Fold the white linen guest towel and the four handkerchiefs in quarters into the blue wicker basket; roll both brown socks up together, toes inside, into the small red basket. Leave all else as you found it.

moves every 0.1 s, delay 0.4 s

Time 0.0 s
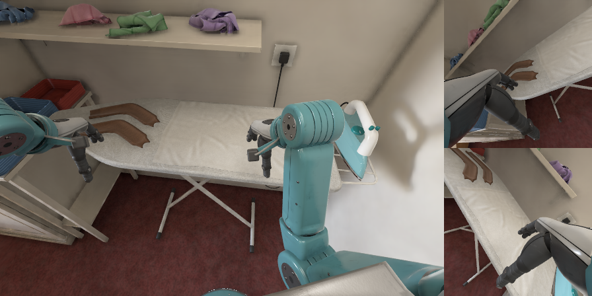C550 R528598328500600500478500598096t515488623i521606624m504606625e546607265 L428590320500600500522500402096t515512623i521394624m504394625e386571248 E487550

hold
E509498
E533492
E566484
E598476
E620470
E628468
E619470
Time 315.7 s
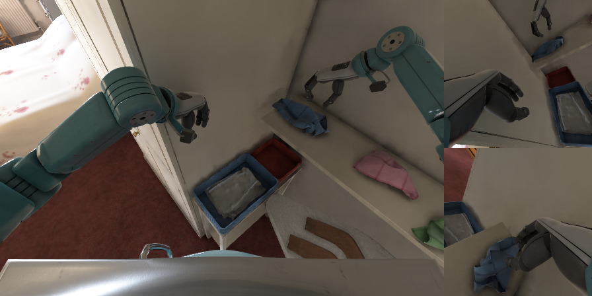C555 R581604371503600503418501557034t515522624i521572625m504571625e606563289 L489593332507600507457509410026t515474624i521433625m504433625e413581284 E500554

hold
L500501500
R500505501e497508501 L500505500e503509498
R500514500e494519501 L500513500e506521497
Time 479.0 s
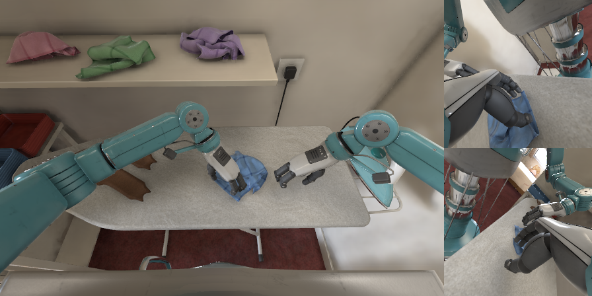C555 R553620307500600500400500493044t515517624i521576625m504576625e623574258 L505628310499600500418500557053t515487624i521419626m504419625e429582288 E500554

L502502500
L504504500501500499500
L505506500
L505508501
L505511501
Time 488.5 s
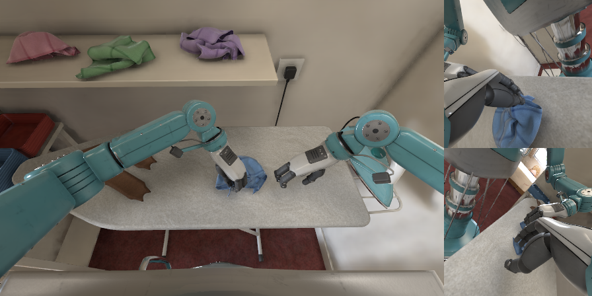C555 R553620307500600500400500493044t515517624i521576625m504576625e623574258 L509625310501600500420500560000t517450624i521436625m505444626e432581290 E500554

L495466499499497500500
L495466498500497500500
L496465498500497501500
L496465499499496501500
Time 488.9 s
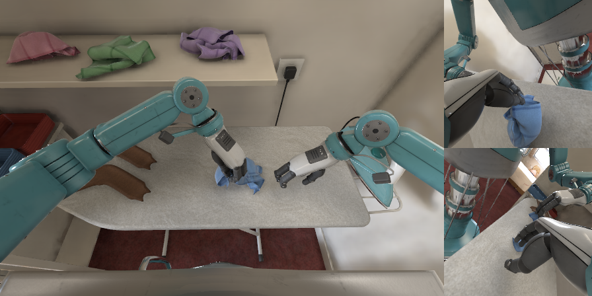C555 R553620307500600500400500493044t515517624i521576625m504576625e623574258 L507610309500600500417500556000t517450624i521436625m504444626e429577292 E500554

L496466499499496500500
L495466498500496500500
L495465498500495500500
L496465498500495500500e496480507
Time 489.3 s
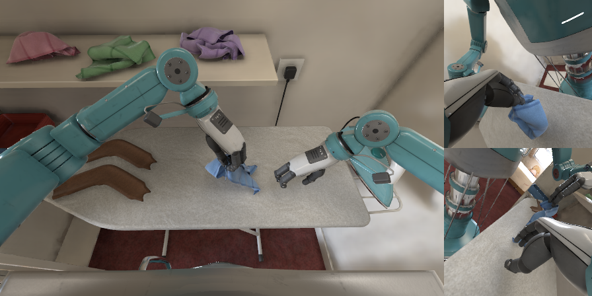C555 R553620307500600500400500493044t515517624i521576625m504576625e623574258 L505594309499600500414499552000t517450624i521436625m504444626e427571296 E500554

L496466498500496500500
L496465498500496500500
L496466498500495500500
L496469498500496500500
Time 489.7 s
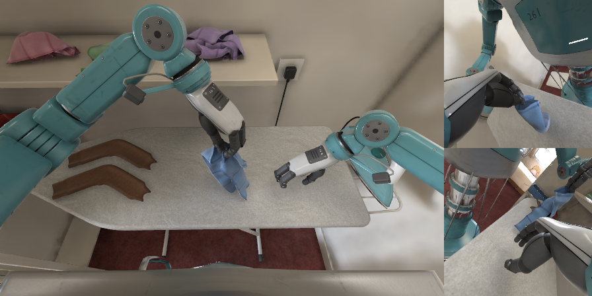C555 R553620307500600500400500493044t515517624i521576625m504576625e623574258 L503579308499600500411500546000t517450624i521436625m504444626e426564299 E500554

L496474498499497500500
L497480498499497500500
L498486499
L499492500
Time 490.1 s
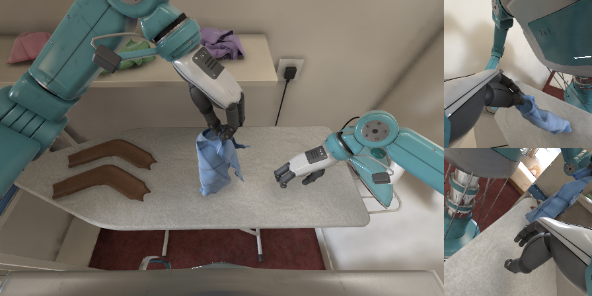C555 R553620307500600500400500493044t515517624i521576625m504576625e623574258 L501564307499600500408499539000t517450624i521436625m504445625e425555301 E500554

L500498500
hold
hold
hold
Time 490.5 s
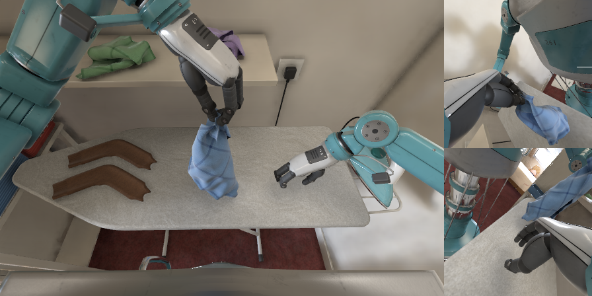C555 R553620307500600500400500493044t515517624i521576625m504576625e623574258 L500555306499600499407500536000t517450624i521436625m504445625e425550303 E500554

hold
hold
hold
hold
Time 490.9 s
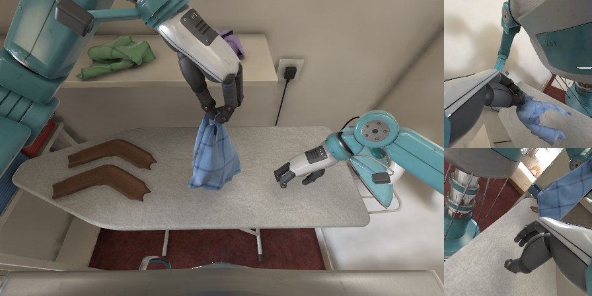C555 R553620307500600500400500493044t515517624i521576625m504576625e623574258 L500554306499600499407500536000t517450624i521436625m504445625e425550303 E500554

hold
hold
hold
hold
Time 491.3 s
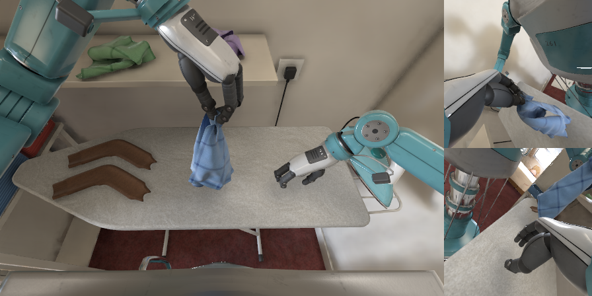C555 R553620307500600500400500493044t515517624i521576625m504576625e623574258 L500554306499600499407500536000t517450624i521436625m504445625e425550303 E500554

hold
hold
hold
hold
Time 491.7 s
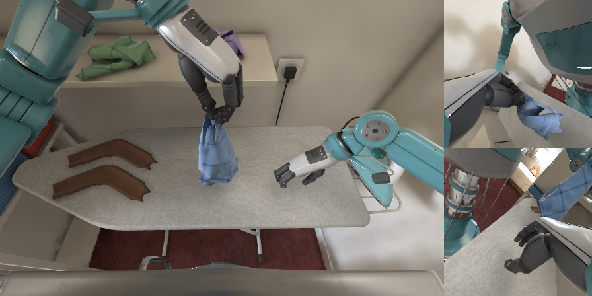C555 R553620307500600500400500493044t515517624i521576625m504576625e623574258 L500554306499600499407500536000t517450624i521436625m504445625e425550303 E500554

hold
hold
hold
hold
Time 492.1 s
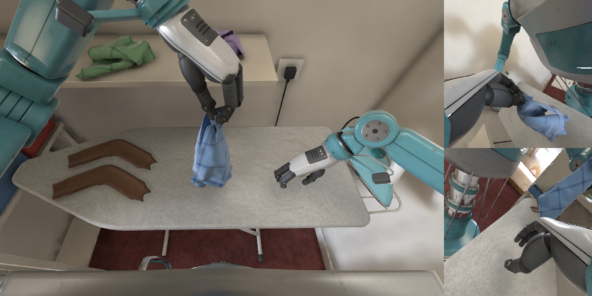C555 R553620307500600500400500493044t515517624i521576625m504576625e623574258 L500554306499600499407500536000t517450624i521436625m504445625e425550303 E500554

hold
hold
hold
hold
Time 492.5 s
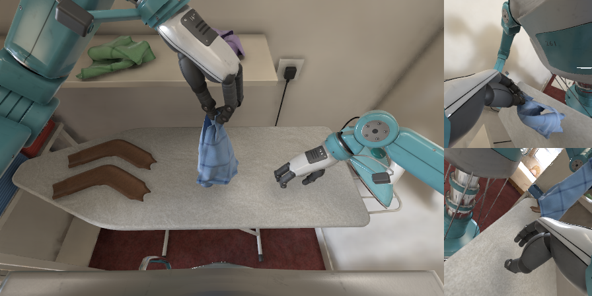C555 R553620307500600500400500493044t515517624i521576625m504576625e623574258 L500554306499600499407500536000t517450624i521436625m504445625e425550303 E500554

hold
hold
hold
hold
